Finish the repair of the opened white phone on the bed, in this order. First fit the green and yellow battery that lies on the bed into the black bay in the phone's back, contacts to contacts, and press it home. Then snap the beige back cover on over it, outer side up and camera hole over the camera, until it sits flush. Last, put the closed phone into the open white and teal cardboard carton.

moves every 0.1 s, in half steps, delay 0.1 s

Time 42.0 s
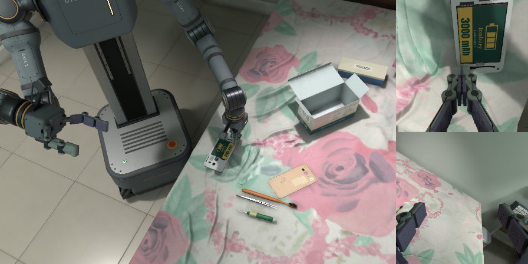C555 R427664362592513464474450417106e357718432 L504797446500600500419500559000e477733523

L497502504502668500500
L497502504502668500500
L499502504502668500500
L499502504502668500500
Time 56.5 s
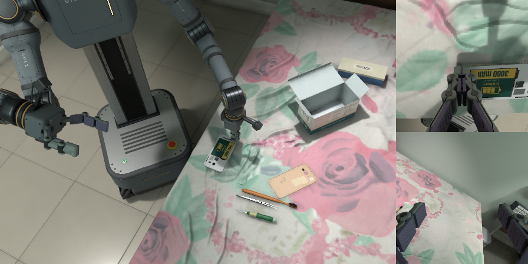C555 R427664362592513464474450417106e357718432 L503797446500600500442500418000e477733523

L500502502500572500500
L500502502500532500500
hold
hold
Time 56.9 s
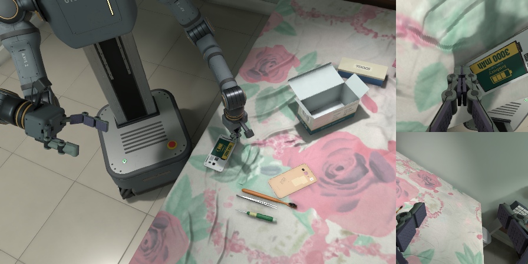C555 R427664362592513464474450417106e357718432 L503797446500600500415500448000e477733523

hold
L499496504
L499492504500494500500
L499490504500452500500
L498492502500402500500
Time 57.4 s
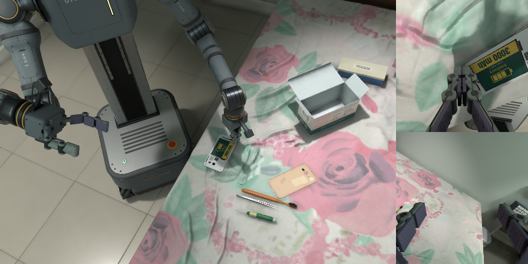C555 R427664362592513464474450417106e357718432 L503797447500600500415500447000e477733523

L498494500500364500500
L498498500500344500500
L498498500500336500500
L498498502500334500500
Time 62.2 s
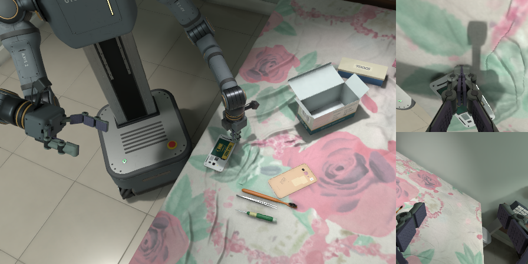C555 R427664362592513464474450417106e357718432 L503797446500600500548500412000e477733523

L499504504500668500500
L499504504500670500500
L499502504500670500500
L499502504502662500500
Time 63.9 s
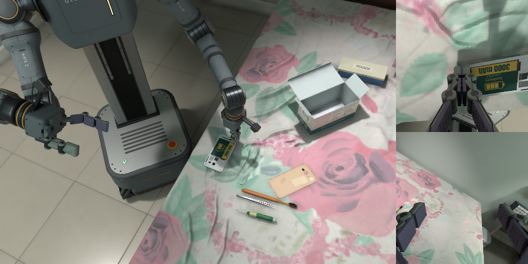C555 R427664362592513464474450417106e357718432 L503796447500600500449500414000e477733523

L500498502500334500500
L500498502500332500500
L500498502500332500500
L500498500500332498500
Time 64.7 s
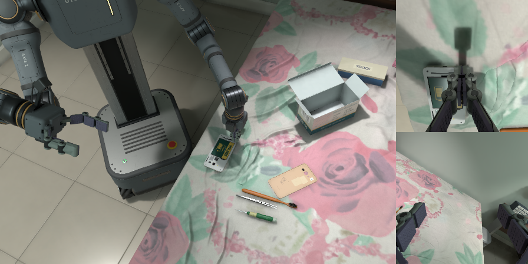C555 R427664362592513464474450417106e357718432 L503796447500600501595500468000e477733523

L500498502498332500500
L500498502500332500500
L500498500500332500500
L500498500500332500500
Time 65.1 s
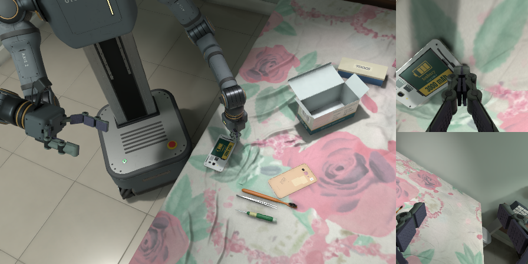C555 R427664362592513464474450417106e357718432 L503796447500600500584500554000e477733524

L498498500500332500500
L498498502500332500500
L498498502500334500500
L500498502500334498500
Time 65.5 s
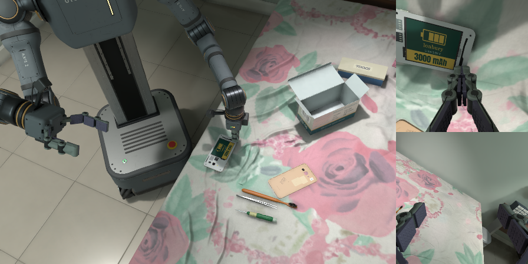C555 R427664362592513464474450417106e357718432 L503796446500600500510500600000e477733523

L500498502500332498500
L500498500500332498500
L500498500498332500500
L500498500498332500500
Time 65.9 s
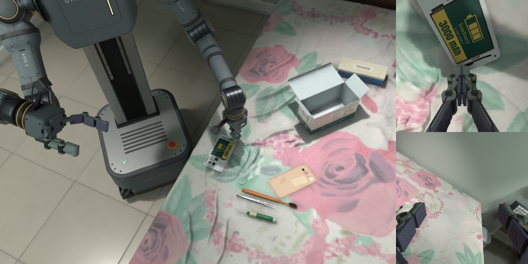C555 R427664362592513464474450417106e357718432 L503796447500600501428500570000e477733523

L500498502498342500500
L498504502500382500500
L498508502500440500500
L498508502500520500500
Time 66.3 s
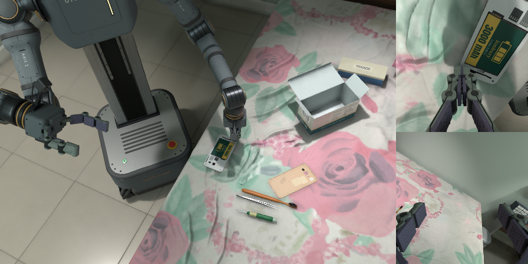C555 R427664362592513464474450417106e357718432 L503797447500600500400500500000e477733523

L500504500500588500500
L500504502500634500500
L500504502500656500500
L498504502500666500500
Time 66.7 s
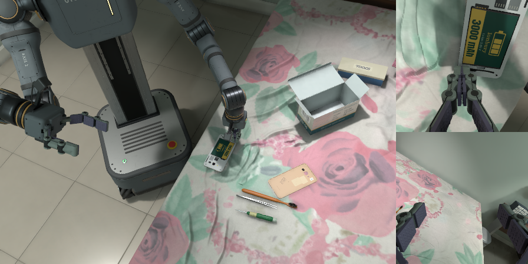C555 R427664362592513464474450417106e357718432 L503797446500600500408500539000e477733523

L498504502500670500500
L498504502502670500500
L497504504502670500500
L497504504502670500500
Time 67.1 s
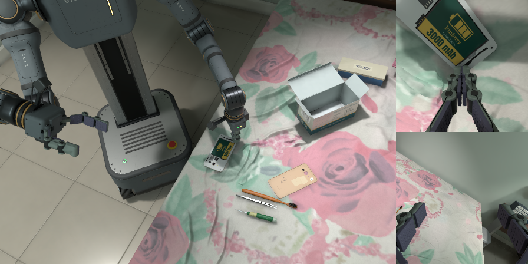C555 R427664362592513464474450417106e357718432 L503797446501600500473500596000e477733523

L497504504502670500500
L499504504502670500500
L499504504502670500500
L499504504502670500500
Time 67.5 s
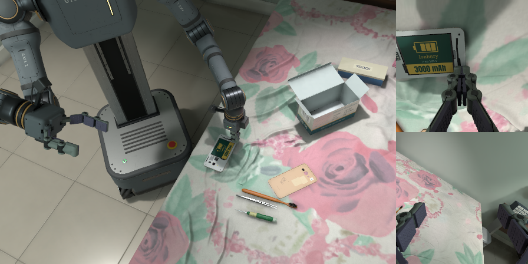C555 R427664362592513464474450417106e357718432 L503797446501600500549500587000e477733523

L499504504502670500500
L499504506502670500500
L499504506502670500500
L499504504502670500500
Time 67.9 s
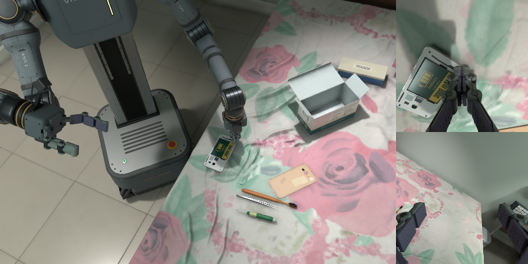C555 R427664362592513464474450417106e357718432 L503797446500600500600500505000e477733523

L499504504502670500500
L499504504502668500500
L499504504500668500500
L499504504500670500500
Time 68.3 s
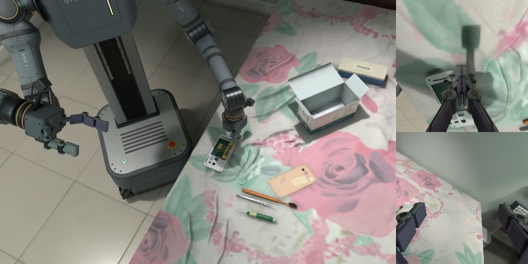C555 R427664362592513464474450417106e357718432 L503797446500600500567500425000e476734523

L501504504500670500500
L501504504502670500500
L501504504502670500500
L501504504502670500500
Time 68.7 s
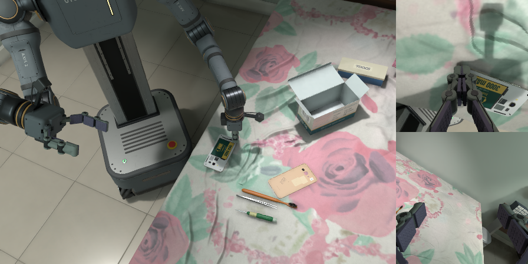C555 R427664362592513464474450417106e357718432 L503797446500600500483500401000e477733523

L501504504500662500500
L501504504500620500500
L501504504500572500500
hold
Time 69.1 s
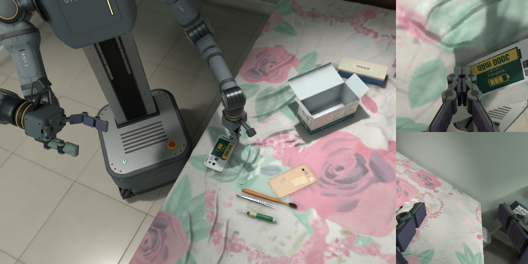C555 R427664362592513464474450417106e357718432 L503797446500600500419500442000e477733523

hold
hold
hold
L501496504
L501492504500492498500
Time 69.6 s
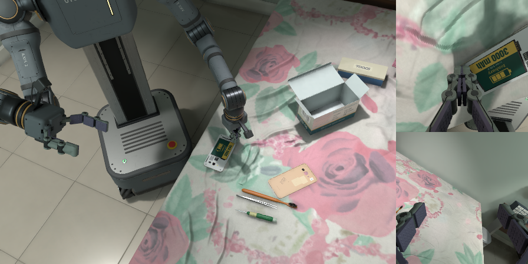C555 R427664362592513464474450417106e357718432 L503797446500600500414500449000e477733523

L501490504500452498500
L500492502500402500500
L498494502500364500500
L498496502500344500500
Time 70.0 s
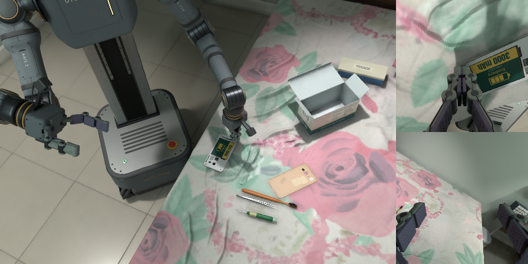C555 R427664362592513464474450417106e357718432 L503797447500600500421500439000e477733523

L498498502500336500500
L500498502500334500500
L500498502500334500500
L500498500500334500500
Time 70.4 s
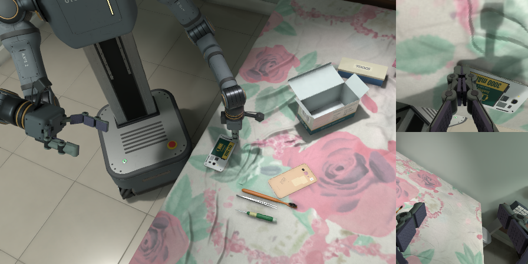C555 R427664362592513464474450417106e357718432 L503796447500600500501500400000e477733523

L498498500500332498500
L498498500500332498500
L498498502500332500500
L500498502500332500500
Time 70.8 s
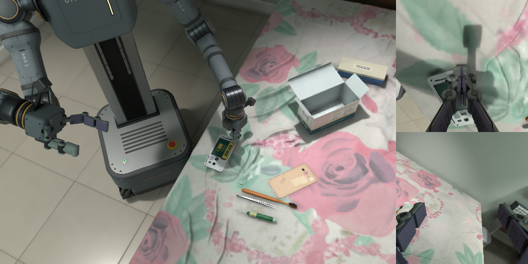C555 R427664362592513464474450417106e357718432 L503796447500600500579500439000e477733523

L500498502500332500500
L500498500500332500500
L500498500500334500500
L500498500500334500500
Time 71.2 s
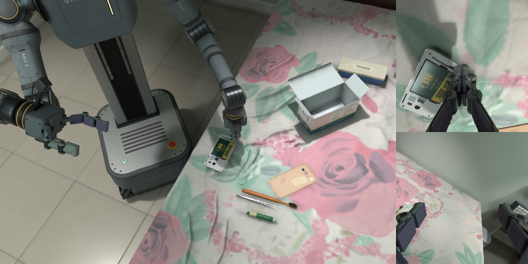C555 R427664362592513464474450417106e357718432 L503796447500600500597500524000e477733523

L500498502500332498500
L498498502500332498500
L498498502500332498500
L498498502498332500500
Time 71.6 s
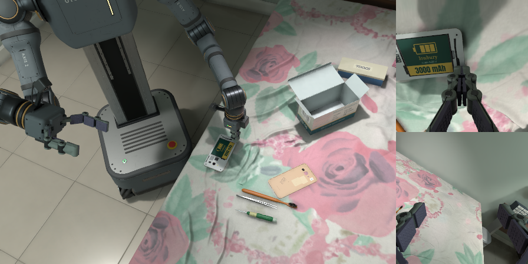C555 R427664362592513464474450417106e357718432 L503796447500600500552500585000e477733523

L500498502498332500500
L500498502498334500500
L500498500500334500500
L498498500500334500500
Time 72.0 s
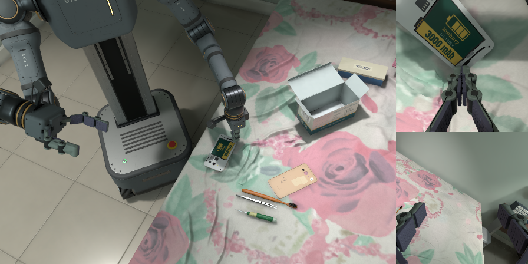C555 R427664362592513464474450417106e357718432 L503796447500600500455500590000e477733524

L498498500500332500500
L498498502500340500500
L500504502500382500500
L500508502500438500500
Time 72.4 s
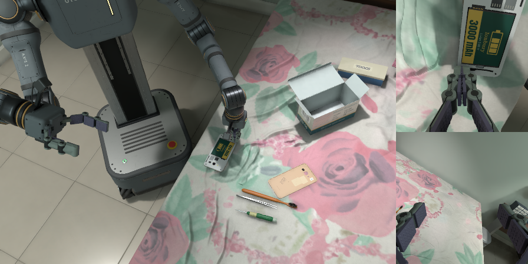C555 R427664362592513464474450417106e357718432 L503796447500600500402500522000e477733523

L500510502500520500500
L500504500500588500500
L500504500500636500500
L498504500500658500500
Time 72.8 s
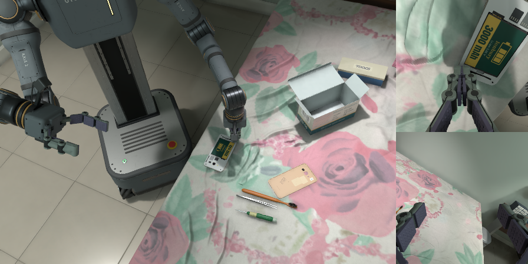C555 R427664362592513464474450417106e357718432 L503797447500600500401500511000e477733523

L498504502500666500500
L498504502500668500500
L498504502500668500500
L498504502500670502500
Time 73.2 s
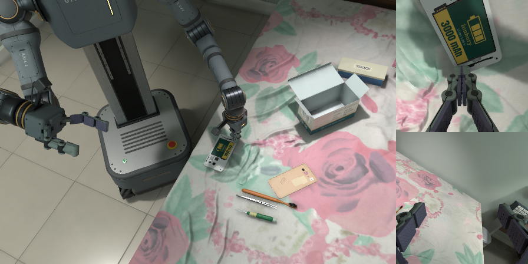C555 R427664362592513464474450417106e357718432 L503797446500600500442500582000e477733523

L498504502502670502500
L497504504502670502500
L497504504502670500500
L497504504500670500500
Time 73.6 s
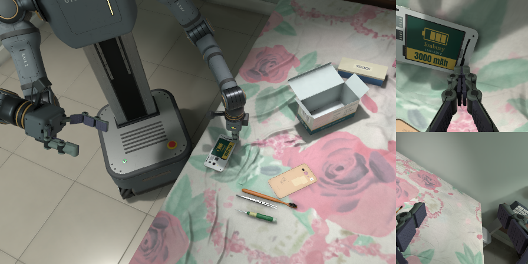C555 R427664362592513464474450417106e357718432 L503797446500600500528500596000e477733523

L499504504500670500500
L499504504500670500500
L499504504502670500500
L499504504502670500500
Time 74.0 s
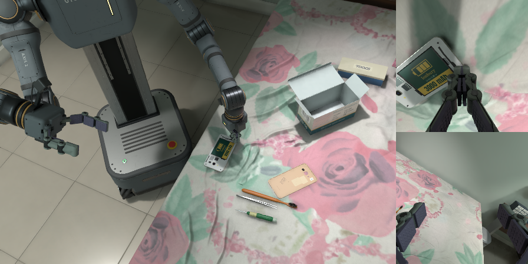C555 R427664362592513464474450417106e357718432 L503797446500600500593500538000e477733523

L499502504502670500500
L499502504502670500500
L499502504500670500500
L499504504500670500500
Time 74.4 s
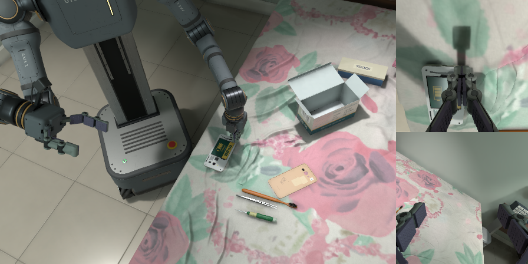C555 R427664362592513464474450417106e357718432 L503797446500600500587500451000e477733523

L500502502500668500500
L500502502500668500500
L500502502500670500500
L500502502500670500500
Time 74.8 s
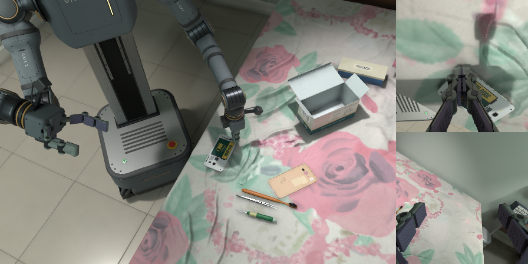C555 R427664362592513464474450417106e357718432 L503797446500600500517500401000e477733523

L500502502500670500500
L500502502500662500500
L500502502500620500500
L500502502500572500500
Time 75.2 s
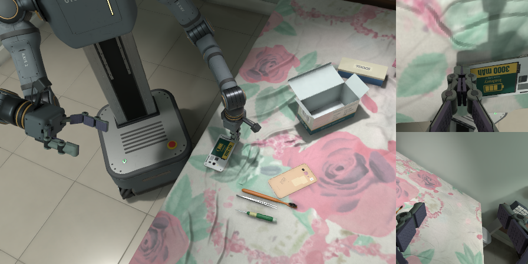C555 R427664362592513464474450417106e357718432 L503797446500600500434500425000e477733523

hold
hold
hold
hold
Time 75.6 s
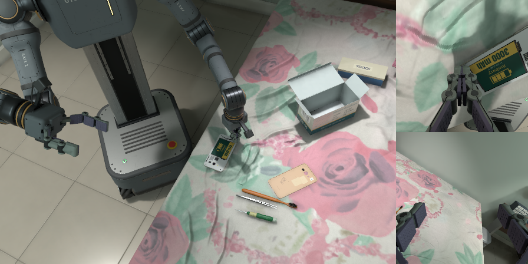C555 R427664362592513464474450417106e357718432 L503797446500600500415500448000e477733523

L499498504
L499492504500494500500
L501492504500452500500
L500492502500402500500
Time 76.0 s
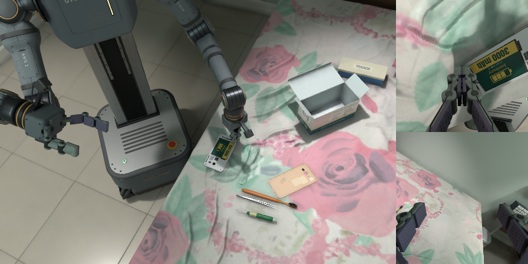C555 R427664362592513464474450417106e357718432 L503797447500600500415500447000e477733523

L500494502500364500500
L498496502500344500500
L500498502500336500500
L500498502500334500500
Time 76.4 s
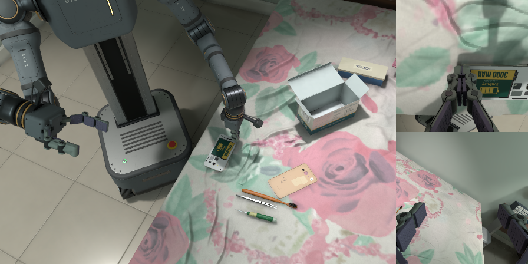C555 R427664362592513464474450417106e357718432 L503796447500600500468500405000e477733524

L500498500500332498500
L498498500500332498500
L498498500500332500500
L498498502500332500500
